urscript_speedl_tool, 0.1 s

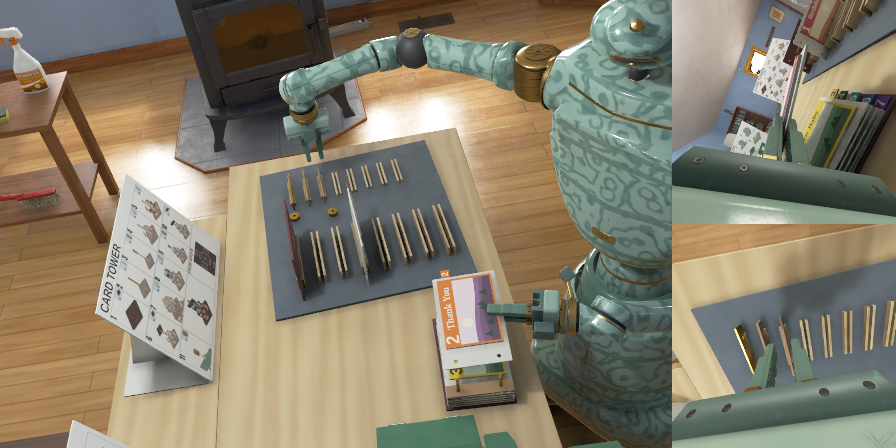R -245 1162 1530, 0 100 1, 99 0 15, 21. L 121 1146 943, -97 2 23, 6 98 17, 6. Base. Camera 1257, -11 67 73, 99 16 0

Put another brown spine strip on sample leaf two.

speedl(in_tool([0.000, -0.002, 0.028, 0.00, 0.00, 0.00]), a=5) # right
rq_move(205) # right
speedl(in_tool([0.001, 0.006, -0.003, 0.00, 0.00, 0.00]), a=5) # left
rq_move(255) # left
set_base([0.000, 0.000, 0.00])
